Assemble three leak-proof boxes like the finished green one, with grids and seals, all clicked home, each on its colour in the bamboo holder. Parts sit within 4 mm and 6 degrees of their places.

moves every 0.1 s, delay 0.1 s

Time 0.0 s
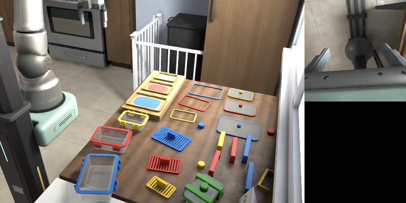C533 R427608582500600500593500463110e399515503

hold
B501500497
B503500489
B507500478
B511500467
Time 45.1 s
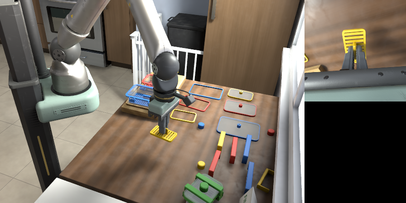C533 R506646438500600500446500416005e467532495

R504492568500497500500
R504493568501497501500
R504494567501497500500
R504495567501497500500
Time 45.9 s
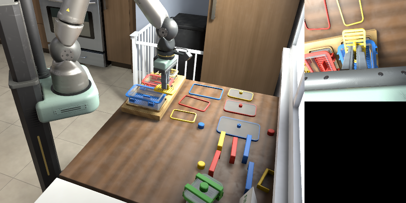C533 R510640502500600500455500411005e446520522

R504500567500497501500e494501523
R504501568500497500500e497503525
R504503568501496500500e499504525
R504505566501497500500
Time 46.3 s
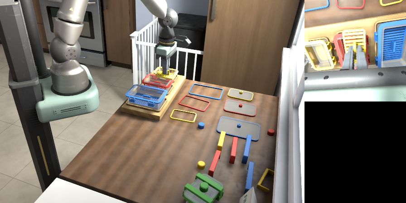C533 R511641533499600500459500409005e445521532

R504509560500497500500
R503511552
R502512535501498499500
R501512519
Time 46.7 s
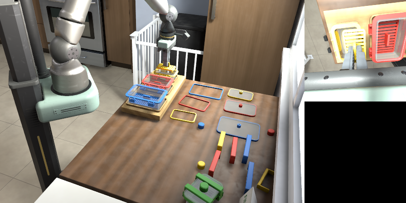C533 R512645554499600499462499407005e447525541

R501507507
hold
hold
hold
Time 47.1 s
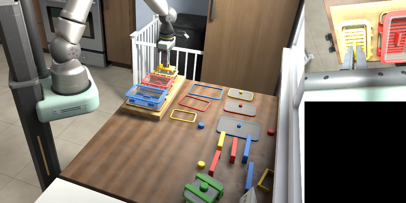C533 R513647557500600500463500407005e448526544

R500506499
R500512499
R500514499
R500514500
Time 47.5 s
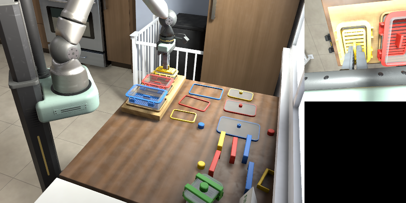C533 R513651557500600500463500407005e450527545

R500514500
R500514500
R500512500
R500510500
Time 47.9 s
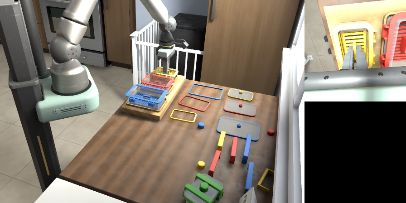C533 R513657557500600500463500407005e453530547

R500506500
hold
hold
R500501500500500500510
R500501500500500500509
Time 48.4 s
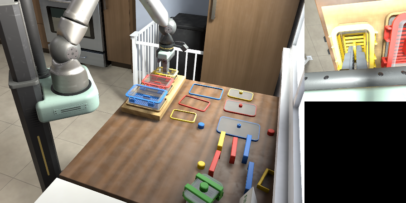C533 R513659557500600500463500407005e455531548

hold
hold
R500494500
R500484500
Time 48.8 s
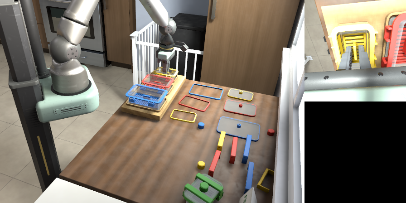C533 R513659557500600500463500407014e454531547

R503475494501500500514
R508470483500501500500
R515474466500503500500
R522485451500504500500
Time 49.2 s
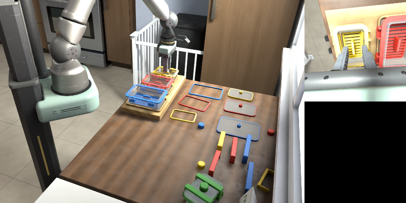C533 R515648551500600501462501408028e451526541

R527497441500504500500
R528504440500504500500
R527509441499505500500
R526515442499505500500
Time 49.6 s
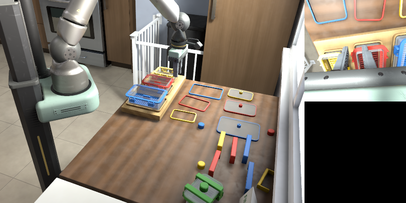C533 R527647526500600501456501410028e461529533

R523522448500504500500
R519529457500503500500e533523487
R513529471e527521492
R506524486
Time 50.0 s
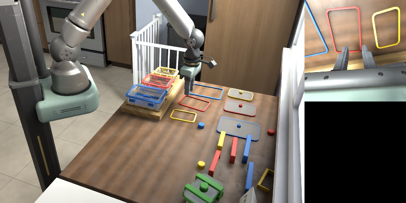C533 R536658504499600500451500413028e475539527

R502514496500501499500
R500506499
hold
hold
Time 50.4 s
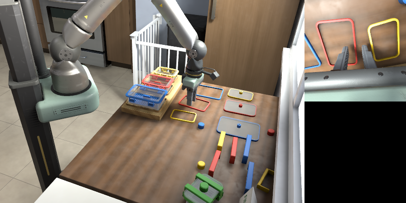C533 R537663502500600501450500413028e478541526

hold
hold
R500507501
R500513501
R500514500
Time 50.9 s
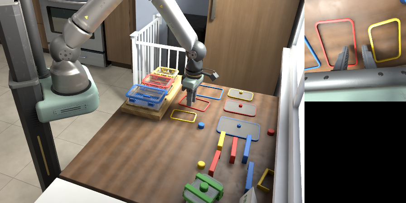C533 R537666502500600500450500413028e479542526

R500512499
R500507500499500500500
R500502500
hold
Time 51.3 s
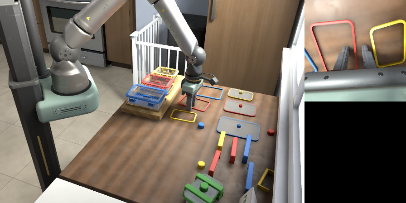C533 R537669503500600500450500413028e481544526

R500500499500500500472
hold
hold
hold
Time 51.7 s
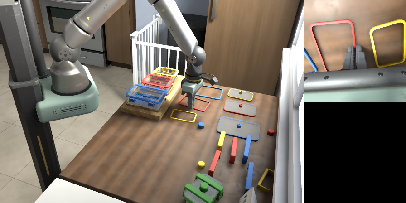C533 R537669502500600500450500413003e481544526

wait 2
R500489500
R499477501
R493463504500499500500
R485454509500498501500
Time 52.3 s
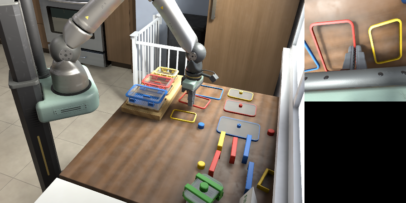C533 R537662503500600500450500413003e475538527

R471454515499497501500
R459462522498496501500
R449476528498495502500
R445489530498494502500
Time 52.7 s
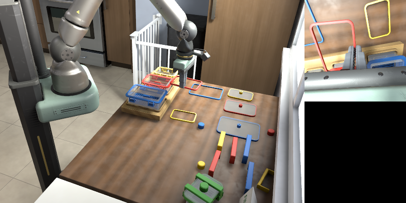C533 R525645509500600498454498411003e459527528

R449502527497495502500
R456510523498496501500
R471513516499497501500
R485512508
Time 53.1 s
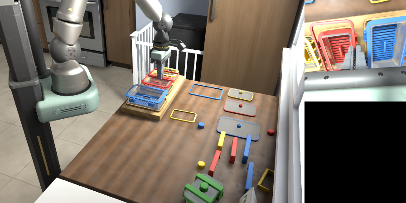C533 R501645522498600495462494408003e442519529

R495508503500499501500
hold
R500500500
hold
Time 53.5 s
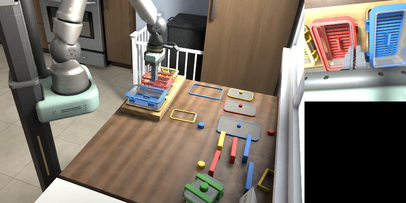C533 R499648523497600494463494407003e442520529

R500501500
R500507500
R501511500
R501508500
hold
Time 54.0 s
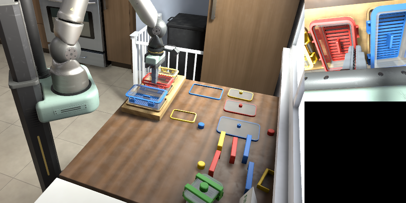C533 R499651523497600494463494407003e445521531

hold
R500500500
R500500500500499500510
hold
hold
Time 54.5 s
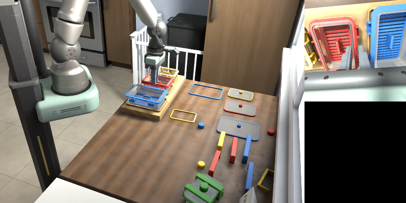C533 R499651523498600494464494407013e445521531

hold
R500498500
R500490500
R502481498500500500515
R514476487501500499500
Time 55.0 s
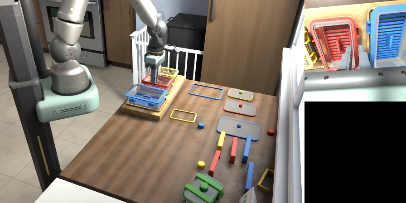C533 R499649523498600494464494407013e444520530

R528479475501499499500
R539491465502498500500
R545504460502498500500
R546518459502498499500
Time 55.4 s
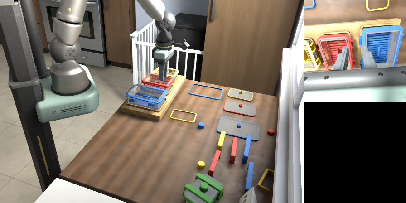C533 R513642511498600497465496406028e451523526

R542528462502497499500
R531536471502498499500e546528492
R520539481
R511532491
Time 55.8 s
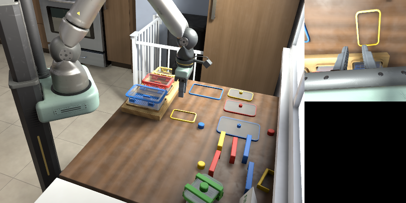C533 R528653497499600500468499405028e468532523

R504522497
R500510500
R500503501500499499500
hold
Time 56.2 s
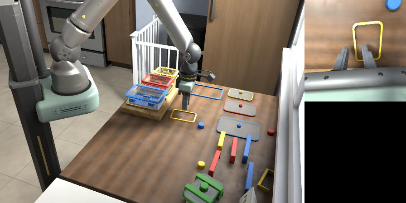C533 R531663494500600500468500405028e476538521

hold
R499507500
R499514500
R500515500
